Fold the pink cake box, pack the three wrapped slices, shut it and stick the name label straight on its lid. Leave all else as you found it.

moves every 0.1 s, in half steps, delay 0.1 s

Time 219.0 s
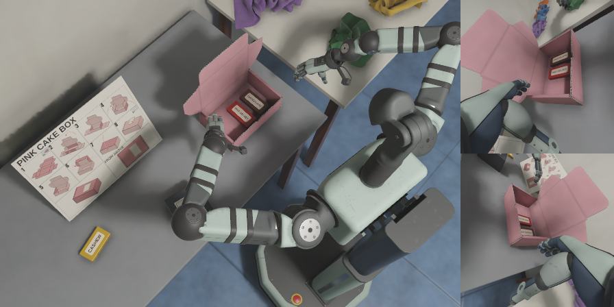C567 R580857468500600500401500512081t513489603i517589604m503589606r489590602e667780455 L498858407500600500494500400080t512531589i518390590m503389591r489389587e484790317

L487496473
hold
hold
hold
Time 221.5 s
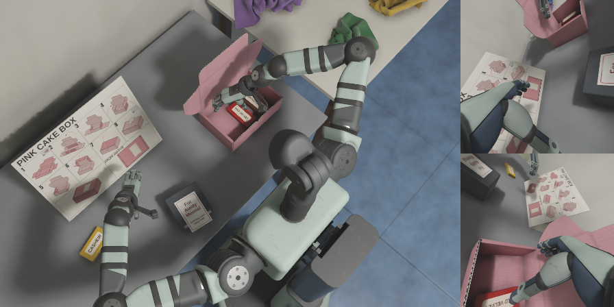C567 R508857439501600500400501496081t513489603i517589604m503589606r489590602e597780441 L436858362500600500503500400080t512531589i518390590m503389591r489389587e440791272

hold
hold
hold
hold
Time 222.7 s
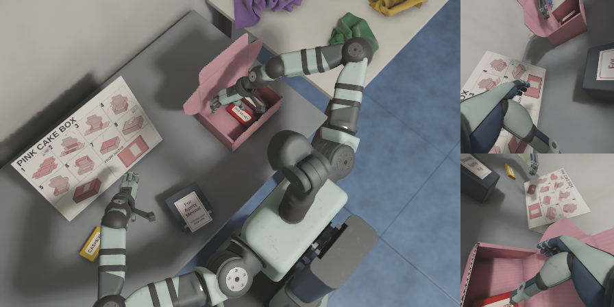C567 R508857440500600500400500496081t513489603i517589604m503589606r489590602e597780441 L432858359500600499496499400080t512531589i518390590m503389591r489389587e441793268

L415510430502536500500
L415510432500536500500
L415510434500536500500
L422514437500534500500
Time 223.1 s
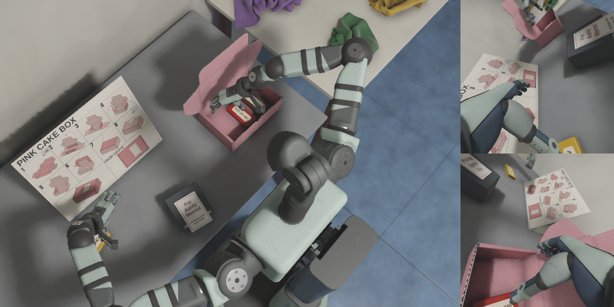C567 R508857440500600500400500496081t513489603i518589604m503589606r489590602e597780441 L414861344500600500470500405080t512531589i518390590m503389591r489389587e441793268

L431520444500530500500
L448536458500522500500
L471554475498512502500
L490570487498506502500
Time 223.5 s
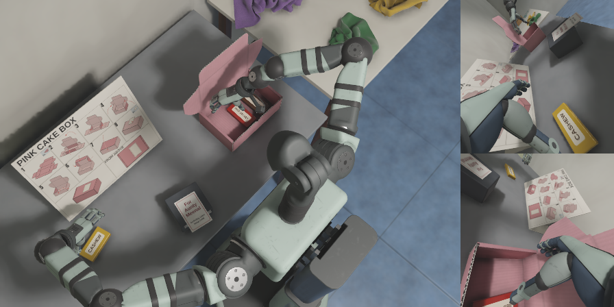C567 R508857440500600500400500496081t513489603i517589604m503589606r489590602e597780441 L401867333501600500452501412080t512531589i518390590m503389591r489389587e438793277

L499570494
L502546498
L502516500
hold
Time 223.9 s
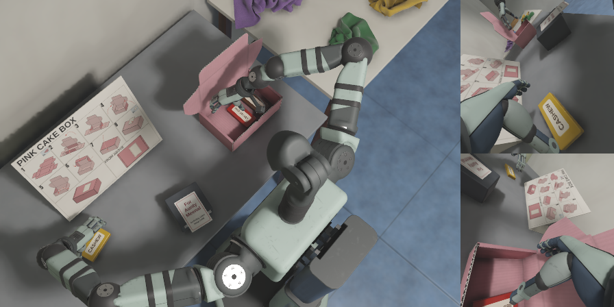C567 R508857440500600500400500496081t513489603i517589604m503589606r489590602e597780441 L400879332500600500451500413080t512531589i518390590m503389591r489389587e437798279

hold
hold
hold
L502498502
hold
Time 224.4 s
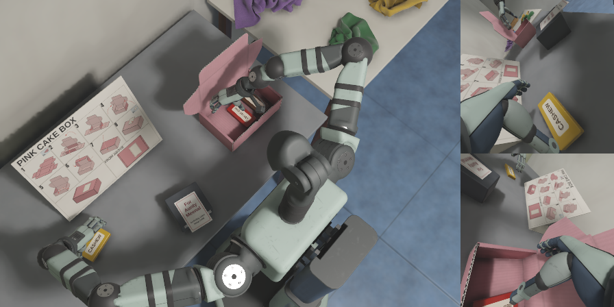C567 R508857440500600500400500496081t513489603i517589604m503589606r489590602e597780441 L400879332500600500451500413080t512531589i518390590m503389591r489389587e437798279

hold
hold
L502518502
L500538504
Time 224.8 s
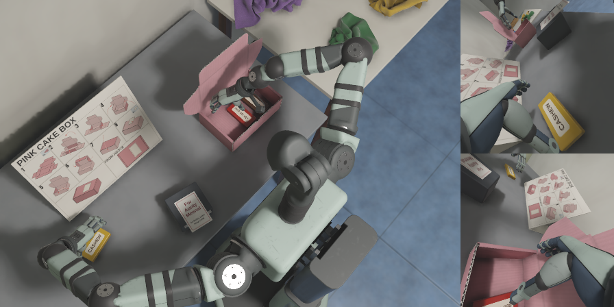C567 R508857440500600500400500496081t513489603i517589604m503589606r489590602e597780441 L400879333500600500451500413080t512531589i518390590m503389591r489389587e436799280

L500546504
L500542502
L502542500
L504536498
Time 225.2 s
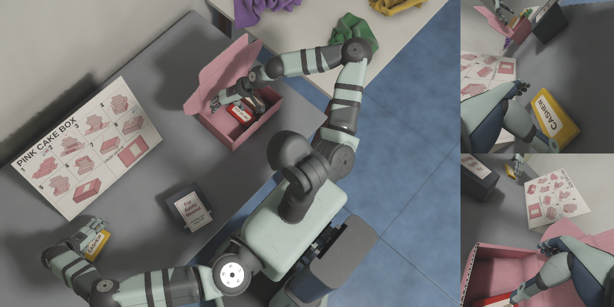C567 R508857440500600500400500496081t513489603i517589604m503589606r489590602e597780441 L400889334500600500451500413080t512531589i518390590m503389591r489389587e435804282

L504522498
hold
hold
L502498500
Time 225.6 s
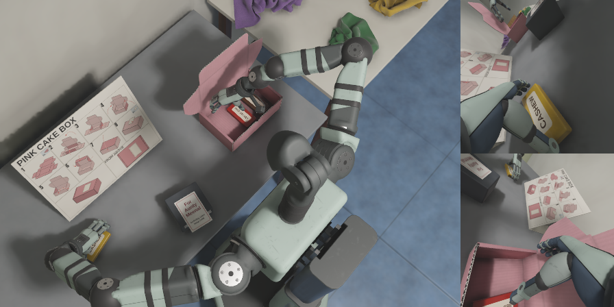C567 R508857440500600500400500496081t513489603i517589604m503589606r489590602e597780441 L400893333500600500451500413080t512531589i518390590m503389591r489389587e435806283

Lt500499501i500502501m500502501r501502502
Lt500495504i500505504m500506504r501505505
Lt500492507i500508507m500509507r500508507
Lt500489508i500510508m500511508r500511508
Lt500491506i500511508m500511508r500512508
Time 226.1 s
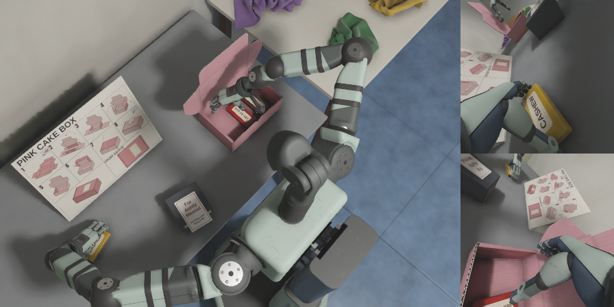C567 R508857440500600500400500496081t513489603i517589604m503589606r489590602e597780441 L400893333500600500451500413080t512525595i518397596m503397597r489396594e435806283

Lt500497503i500511507m500512507r500512507
Lt500504497i500501500m500499499r500502501
Lt500501498i500502500r500501500
Lt500498500
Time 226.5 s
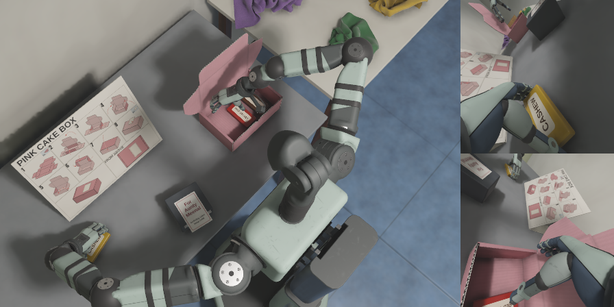C567 R508857440500600500400500496081t513489603i517589604m503589606r489590602e597780441 L400893334500600500451500413080t513526594i518402599m503402600r490404598e435806283

Lt500496502i500505502m500502501
L502496500t500495503
Lt499496502i500506503m500504502
Lt500494503i500507504m500504502
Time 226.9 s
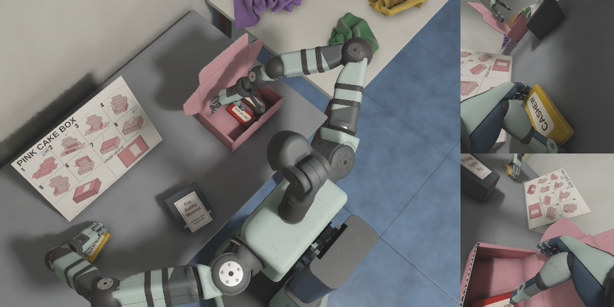C567 R508857440500600500400500496081t513489603i517589604m503589606r489590602e597780441 L400893334500600500451500413080t513521597i518403599m503403601r490403598e435806283

Lt500495503i499508504m500504502
Lt500495502i499510504m500505502
hold
Lt499496501
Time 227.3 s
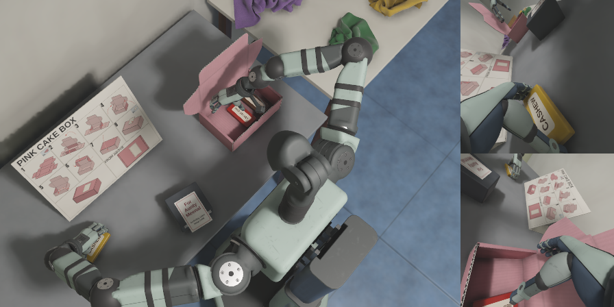C567 R508857440500600500400500496081t513489603i517589604m503589606r489590602e597780441 L400893334500600500451500413080t513519598i518403600m503405602r490403598e435806283

Li500508503
hold
R502498498500498504500 L502496498
R505494489497490523500 L502486498t498498501i500510504
R510490481493482543500 L502470500e504492498
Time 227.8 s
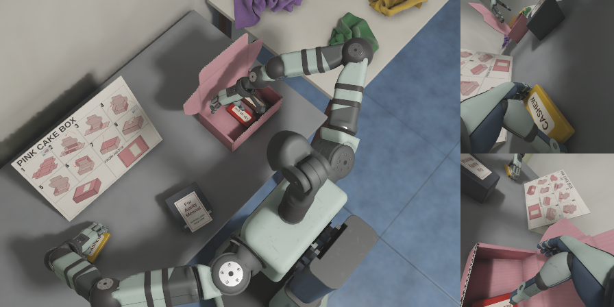C567 R508857439494600499400494493081t513489603i517589604m503589606r489590602e601783442 L399892333500600500451500413080t513518599i518403600m503404602r490403598e435805283

R515488478491478554500 L504448501
R515488476491478558500 L504430501
R509490477491478558500 L502424500
R507492479490478552500 L502422500
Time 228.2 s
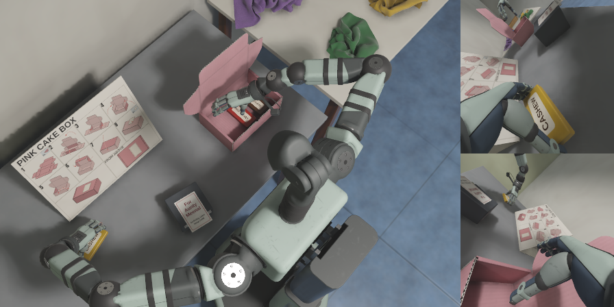C567 R509854434457589488413455479081t513489603i517589604m503589606r489590602e618802438 L400879334499600500451500413080t512519598i518403600m503405602r490403598e436799280

R504494487494486533500 L504422501
L513426508500496498500
L535442524500486498500
L557460539500476500500
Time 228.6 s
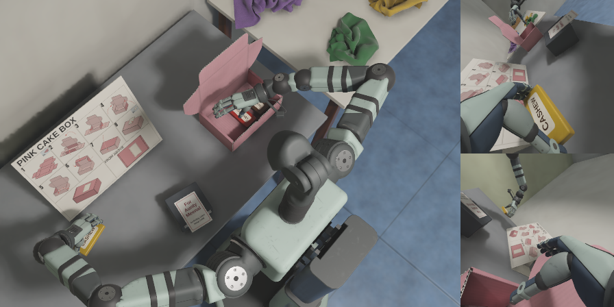C567 R509854432445582483422443476081t513489603i517589604m503589606r489590602e620806437 L403865336500600500455500411080t512519598i518403600m503405602r490403598e439792275

L577472555500468500500e512518452
L589480565500464500500
L595484569500460500500
L598482572500460500500
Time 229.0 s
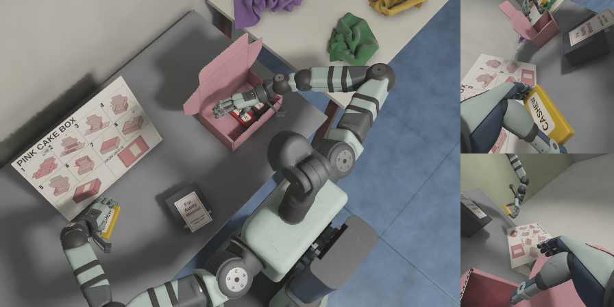C567 R509853432445582483422443476081t513489603i517589604m503589606r489590602e620806437 L420860350500600500479500402080t512519598i518403600m503405602r490403598e441795267

L598482570500460500500t500498501i499510504m500505502
L591484565500462500500
L557488539502476500500
L522494515
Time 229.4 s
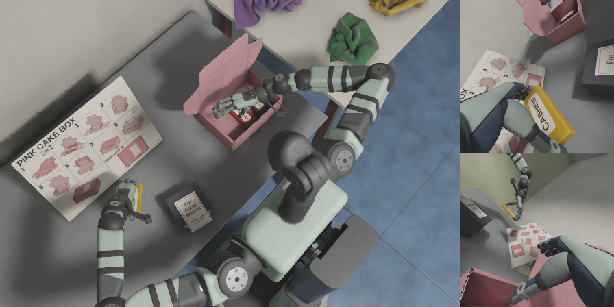C567 R510854433445582483422443476081t513489603i517589604m503589606r489590602e620805437 L437857363500600500504500400080t513520598i518404600m503405603r490403598e440791272

hold
hold
hold
hold
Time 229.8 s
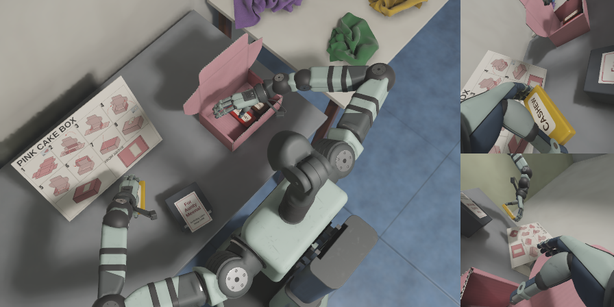C567 R509854432445582483422443476081t513489603i517589604m503589606r489590602e620806437 L437857363500600500504500400080t513520598i518404601m503405603r490403598e440791272

R504500500
L500500496
R502500500
hold
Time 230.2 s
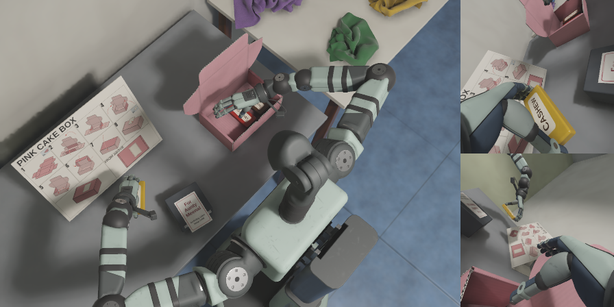C567 R510854433445582483422443476081t513489603i517589604m503589606r489590602e620806437 L437857363500600500504500400080t513520598i518404601m503405603r490403598e440791272

hold
Lt498497501i499511504m501504501
B499497500
B496489499
L504498500 B492478498
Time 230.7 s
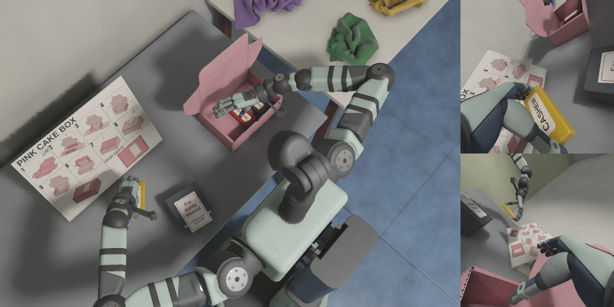C567 R511854433446582483421443476081t513489603i517589604m503589606r489590602e622806438 L438858363501600500504500400080t513520598i518404601m504405603r490403598e442791273

B488466497
L511494505498500502500 B484456496
B480448495
B478442495
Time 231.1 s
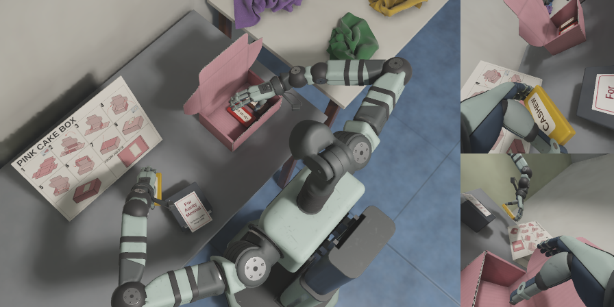C567 R529854442445582484421443477081t513489603i517589604m503589606r489590602e640806445 L455857374500600500503500400080t513520598i518404601m504405603r490403598e457791283

B477438495
B477438494
B478439494
B480444495
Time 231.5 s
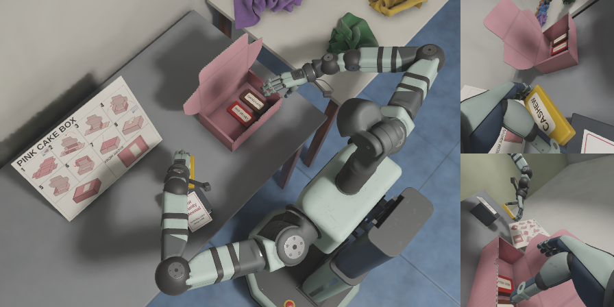C567 R556854455445582484421443478081t513489603i517589604m503589606r489590602e666806457 L481857388500600500501500400080t513520598i518404601m504405603r490403598e481791297

B482451496
B485459496
B489469497
L497500494 B493480498
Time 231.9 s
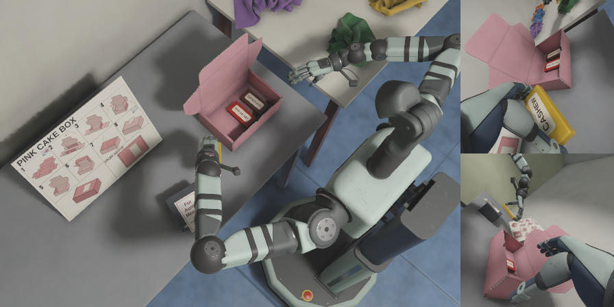C567 R575854464445582485421443479081t513489603i517589604m503589606r489590602e684805464 L499857398500600500500500400080t513520598i518404601m504405603r490403598e498791307

hold
hold
hold
hold
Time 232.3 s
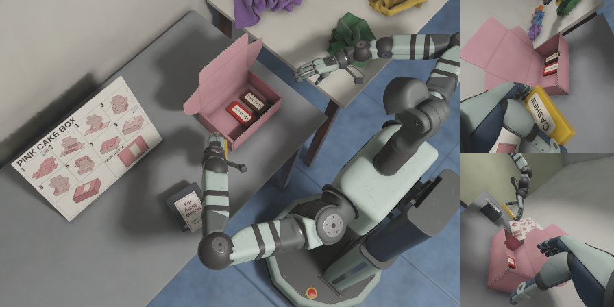C567 R575854465445582485421443479081t513489603i517589604m503589606r489590602e686805465 L500858398500600500500500400080t513520598i518404601m504405603r490403598e500791307

hold
hold
hold
hold
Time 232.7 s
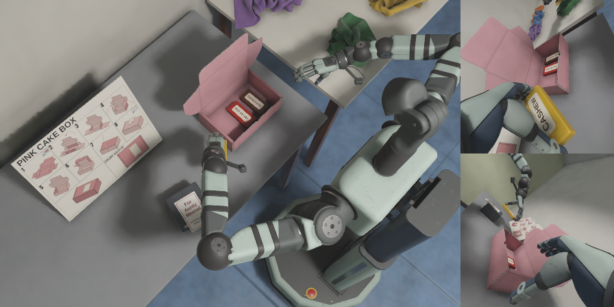C567 R576854465445582485421443479081t513489603i517589604m503589606r489590602e687806465 L501857399500600500500500400080t513520598i518404601m504405603r490403598e500791308

L500500504500496500500
L511504537500478500500
L521510574500458500500
L526514595500448502500i500511504m499504501
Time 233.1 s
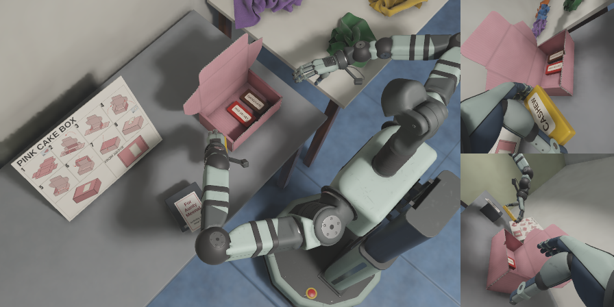C567 R576854465445582485421443479081t513489603i517589604m503589606r489590602e687806465 L502859406501600500515499401080t513520598i518404601m504405603r490403598e498788317

L525514602500446502500
L524512598500446502500
L524512594500446502500e535490649
L524512596502446502500
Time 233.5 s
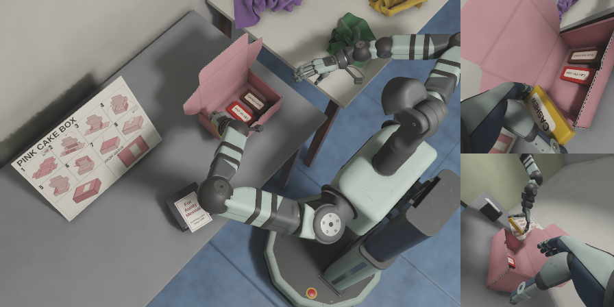C567 R576854465445582485421443479081t513489603i517589604m503589606r489590602e687806465 L507862427500600499552499414080t513520598i518404601m503405603r490403598e502783348

L523512590502450502500
L515506557502468502500
L506500519
hold
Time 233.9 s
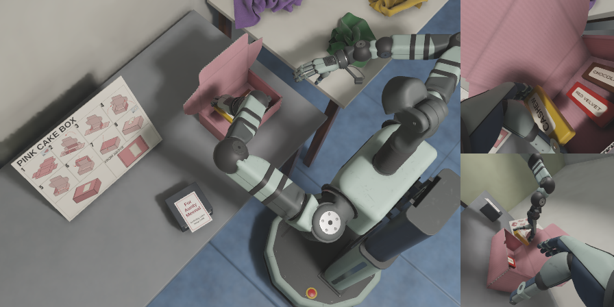C567 R576854466445582485421443479081t513489603i517589604m503589606r489590602e687806465 L510864441500600500571500429080t513520598i518404601m503405603r490403598e510784367

hold
hold
hold
L500524498
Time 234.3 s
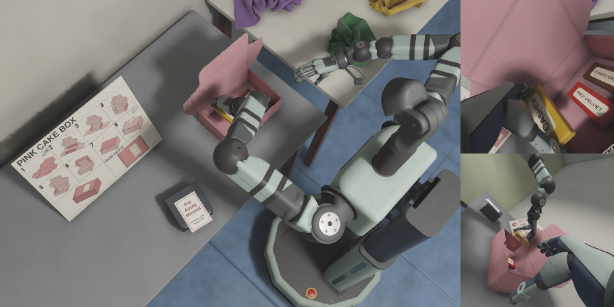C567 R576854465445582485421443479081t513489603i517589604m503589606r489590602e687806465 L510864440500600500571500429080t513520598i518404601m503405603r490403598e510783366

L495550495
L495566493
L497566494
L500564498
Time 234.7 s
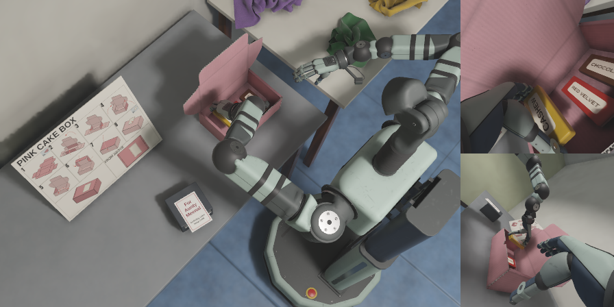C567 R576854465445582485421443479081t513489603i517589604m503589606r489590602e687806465 L509876440500600500571500429080t513520598i518404601m503405603r490403598e509790369

L502560498
L501552496e497540508
L500544496e497538506
L500538498
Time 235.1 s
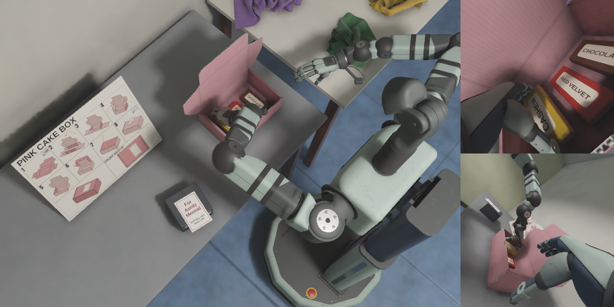C567 R576854465445582485421443479081t513489603i517589604m503589606r489590602e687806465 L509887440500600500571500429080t513520598i518404601m503405603r490403598e508798371

L502534498
L502520498
hold
hold
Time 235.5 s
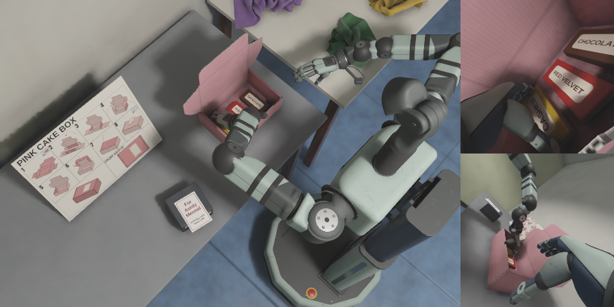C567 R576854465445582485421443479081t513489603i517589604m503589606r489590602e687806465 L509892440499600501571501429080t513520598i518404601m503405603r490403598e508801372

L500502496
L500500498500500500500
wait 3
Li499509503m501504500
Lt499499500i500504501m500501500
L500502496498500498500t500501500i500499500m500499500
Lr500499499
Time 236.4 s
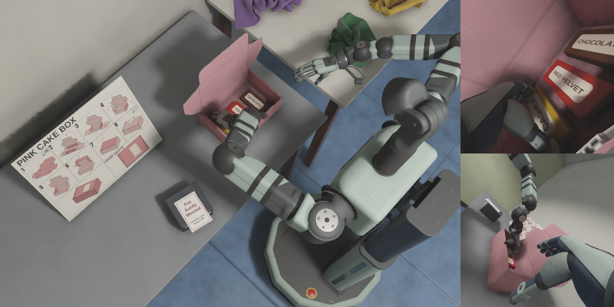C567 R576854465445582485421443479081t513489603i517589604m503589606r489590602e687806465 L509892440499600501571501429080t513521598i518403600m503404602r490403598e508801372

Lt500501499i500499500m500499500r500498499
Lt498501499i500501500m500499499
Lt500502498i500500499m500498498r500497498
Lt499505495i500495495m500494495r500494496
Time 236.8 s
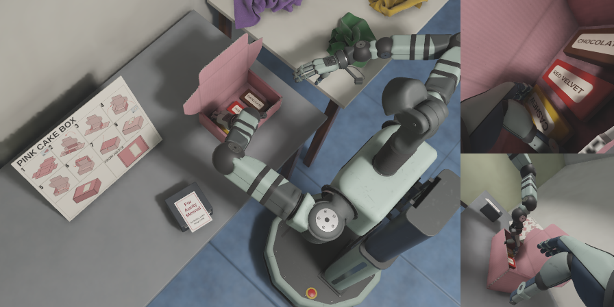C567 R576854465445582485421443479081t513489603i517589604m503589606r489590602e687806465 L509892440500600500571500429080t512523597i518401599m503403602r490401597e508801372

Lt499507493i500492493m500492493r500492495
Li500494495m500493495r500494496
Lt501501499i500498498r500498498
Lt501498502i500501501
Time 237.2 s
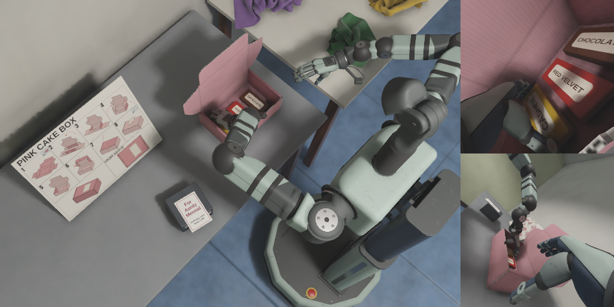C567 R576854465445582485421443479081t513489603i517589604m503589606r489590602e687806465 L509892440500600500571500429080t512528592i518395594m503395596r489395592e508801372

hold
L502496498t500498502
hold
L500492498t500499501
L500486498
L500476498
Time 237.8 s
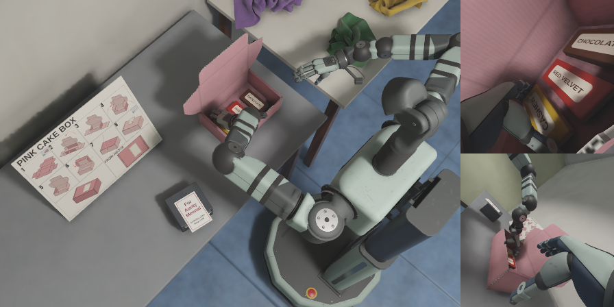C567 R576854465445582485421443479081t513489603i517589604m503589606r489590602e687806465 L509891440500600500571500429080t512526594i518396594m503395596r489395592e508800372

L500464498
L500448496
L500436496
L500426498
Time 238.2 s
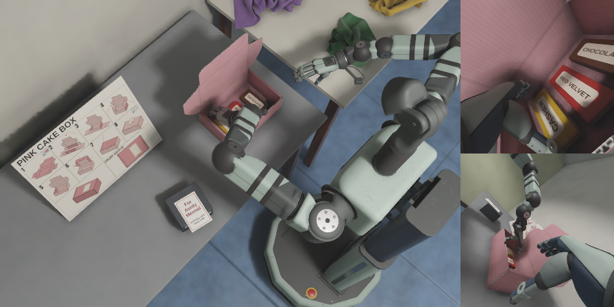C567 R576854465445582485421443479081t513489603i517589604m503589606r489590602e687806465 L509883440500600500571500429080t513526594i518396594m503395596r489395592e508794370

L500420498
L502426498e502462484
L500436498
L500460496
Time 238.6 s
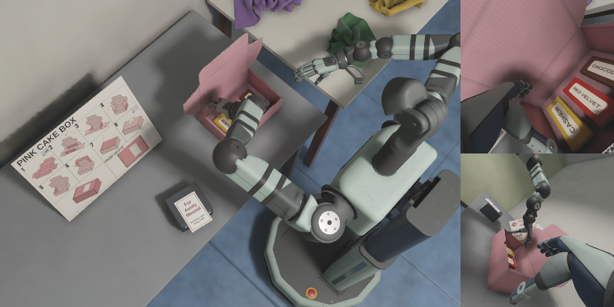C567 R576854465445582485421443479081t513489603i517589604m503589606r489590602e687806465 L509867440500600500571500429080t513526594i518396594m503395596r489395592e509785366

L500482496
hold
hold
R471484510517478492500t500502501i500495502r500499500 L494486497499530504500t500499501m500502501
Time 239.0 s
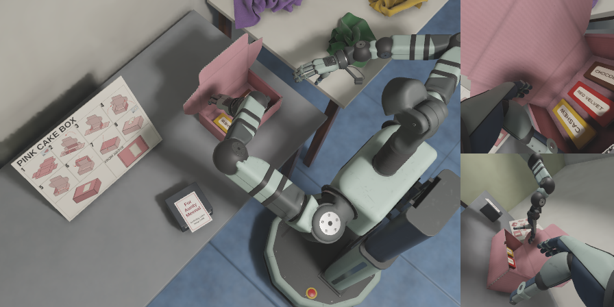C567 R576854465445582485421443479081t513489603i517589604m503589606r489590602e687806465 L509864440500600500571500429080t513526594i518396594m503395596r489395592e509783366

R442470523532456482500t500506501i500492501m500496499r500495500 L487472496499560508500t500496503i500504503m500505503r500503503
R423464528539448477500t500509501i500489501m500493500r500492500 L477466493499572508500t500492505i500508506m500508506r500506505
R421464526539448477500t499511501i500489500m500490500r500490500 L477468491497572508500t500490506i500510507m500510507r500510507
R427462527540446479500t499505500i500497500m500489500r500490500 L483464492497574510500t500491505i500511507m500512507r500511507
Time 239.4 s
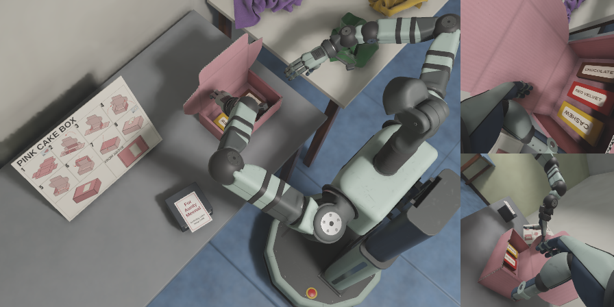C567 R564849470459591490426461445072t513497605i517579606m503584605r490584602e661785473 L506858439494600499537502407080t512521597i518400598m503400600r489399595e504781353

R431464527540446479500t500504500i500497500m500495500r500495500 L487462492497574510500i500511506m500512505r500512506e485500460
R429464527540446479500t500504500m500495500r500496500 L487464492497574510500t500496502i500512504m500512502r500512503
R427464525540448479500t500508500i500495500m500499500 L483464492499574510500t500496502i500512502m500512500r500512501
R427466527540448479500t500501500i501500500r500499500 L481464492499574510500t500495502i500510501m500511500r500510500
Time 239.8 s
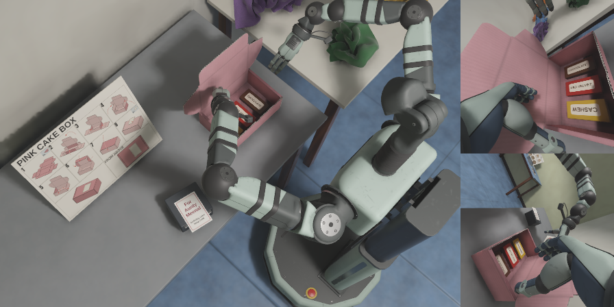C567 R549841476474596504452491413060t513503605i517575606m503576605r490576602e630772468 L502851438486599502484500401080t512513602i518414605m503415605r490413602e503780346

R433468525536450479500t500503500i500498500m500499500r500499500 L483466492497574510500t500493502i500505500m500505500
R457478513523468487500t500498500i500501500 L485464494497574510500t500491502i500505500m500505500r500506500
L485464494497574510500t500492501
L487464494497572510500t500493500
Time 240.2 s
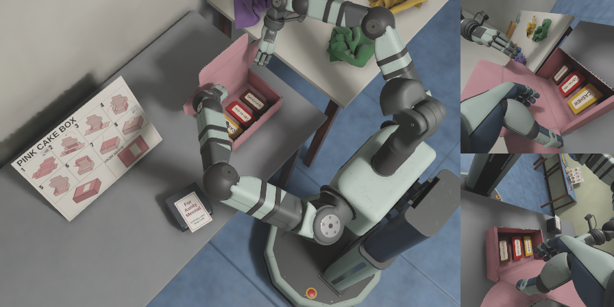C567 R537836480482597518479514403056t513505605i518574606m503575605r490575602e611771459 L497844437482598510436496423069t512505604i518423605m503423605r490422602e505776350

L489462495497572510500t500495500
L485464494495574511500t500495500
R500498498 L483468492497570510500i500503500m500501500
L491480493499542506500t500492501i500505500m500502500
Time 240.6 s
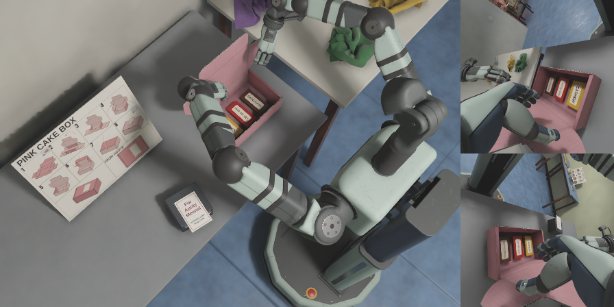C567 R538836481481597518479514403058t513504605i518574606m503575605r490575602e611771459 L494836436481597517407487467061t512498604i518425605m503425605r490424602e512772361

L499492494498516502500t500499500i500501500m500500501
Li500498500m500499500
hold
L502500498
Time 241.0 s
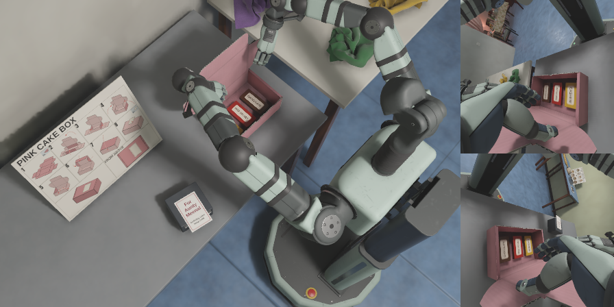C567 R538835481481597518479514403058t513504605i518574606m503575605r490575602e611771459 L493835436481596519403485480057t512496605i518426605m503425605r490424602e514772363

hold
R493500507 L493500509
R475498523502500500500 L475500525
R460498535 L462504537502498500500
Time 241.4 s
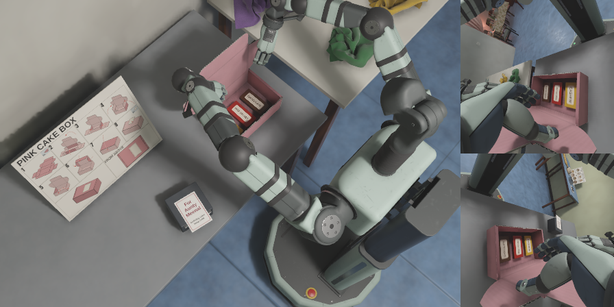C567 R537835482481597519478514403058t513504605i518574606m503575605r490575602e608774459 L492835437481596519403485479059t512497605i518425605m503425605r490424602e514775366

R458502537500500502500 L460508537
R473512524500500502500 L473514526
R489524509 L489524511
R502530498 L502532500500498502500
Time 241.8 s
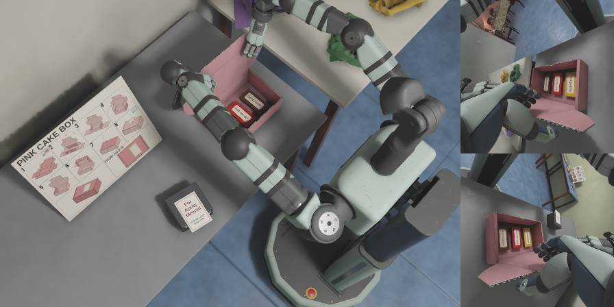C567 R529837489481596519479515403058t513504605i518574606m503575605r490575602e599785459 L484838444482596519403486478059t512497605i518425605m503425605r490424602e515786375

R505536495500502502500 L505536495
R505528495 L505530495
R504516498500502500500
hold
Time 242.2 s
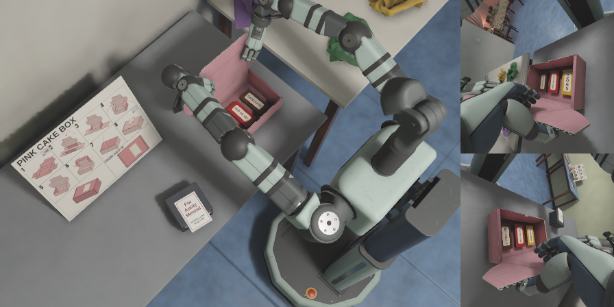C567 R529844488480596519478515404058t512504605i518574606m503575605r490575602e600787460 L485844444481596519404485478059t512497605i518425605m503425605r490424602e514787375

hold
L503498496
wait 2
R503498494 L503498494
L505498493
